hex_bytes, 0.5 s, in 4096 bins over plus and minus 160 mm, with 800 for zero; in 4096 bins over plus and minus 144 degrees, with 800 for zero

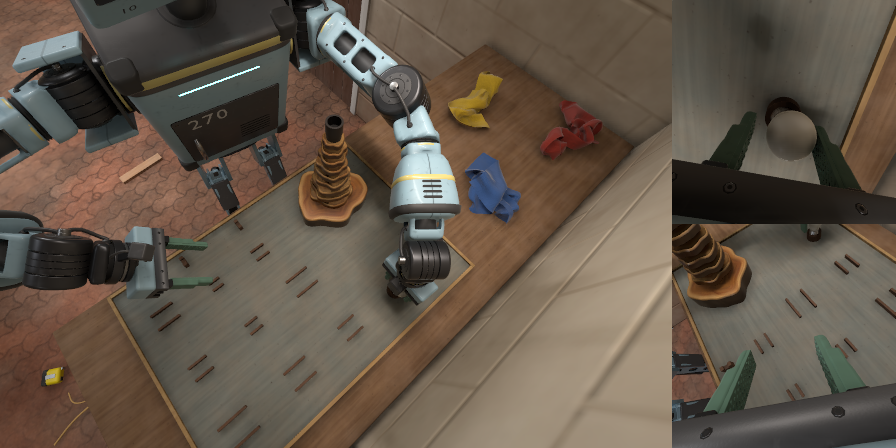R -233 590 177, 68 71 20, 29 0 -96, 62. L 178 736 170, 0 100 0, 61 0 -79, 56. Base. Camera 794, 4 91 41, 100 -4 0

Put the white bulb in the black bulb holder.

8008008008008008007088097D4800800800800936800800800
